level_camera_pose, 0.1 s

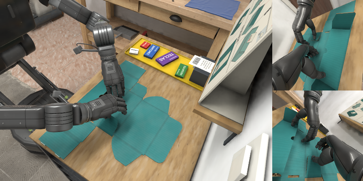R -46 572 361, 36 92 18, 70 -39 59, 32, tips 19 24 124, 21 71 125, 4 71 125, -12 72 122, -27 74 109. L -66 586 477, 6 99 9, -27 -7 96, 74, tips 15 0 124, 21 -89 126, 4 -90 125, -12 -90 122, -27 -89 109. Base. Camera 611, 5 77 63, 100 -7 0
R488643340536592518570461559032t500500500i500500500m500500500r500500500l500500500 L483646369506599509473493596074t500500500i500500500m500500500r500500500l500500500 B500500500

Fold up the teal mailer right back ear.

R486633335536591518570460559038t497494501m500499500l500501500 L484652369506600504474498596059t507470498l499497499
